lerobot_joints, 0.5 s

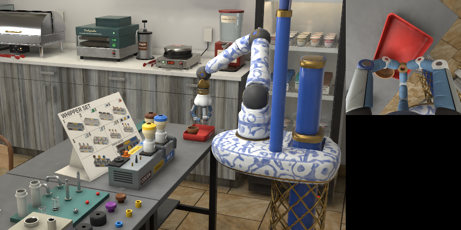R joints 87 48 62 116 -57 52 -171, 378 -262 76, 1 0 -100, -100 4 -1, 17, tips 0 -18 132, 14 8 132, -13 8 132. Torso joints 538. Base. Camera -353 2005 818, 35 -89 -28, -93 -37 0
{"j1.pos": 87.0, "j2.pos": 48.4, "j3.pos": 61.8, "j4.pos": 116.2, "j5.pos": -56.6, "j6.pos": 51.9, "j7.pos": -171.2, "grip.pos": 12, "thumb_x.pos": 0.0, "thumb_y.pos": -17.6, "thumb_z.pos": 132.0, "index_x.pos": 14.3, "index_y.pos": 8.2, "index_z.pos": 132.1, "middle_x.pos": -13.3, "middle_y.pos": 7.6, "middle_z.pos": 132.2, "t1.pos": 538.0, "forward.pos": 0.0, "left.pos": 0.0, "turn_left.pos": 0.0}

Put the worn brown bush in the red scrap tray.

{"j1.pos": 84.7, "j2.pos": 51.0, "j3.pos": 57.9, "j4.pos": 116.3, "j5.pos": -60.6, "j6.pos": 49.2, "j7.pos": -170.9, "grip.pos": 2, "thumb_x.pos": 0.0, "thumb_y.pos": -15.4, "thumb_z.pos": 130.9, "index_x.pos": 10.1, "index_y.pos": 5.9, "index_z.pos": 129.8, "middle_x.pos": -9.3, "middle_y.pos": 4.9, "middle_z.pos": 129.9, "t1.pos": 538.1, "forward.pos": 0.0, "left.pos": 0.1, "turn_left.pos": 0.0}
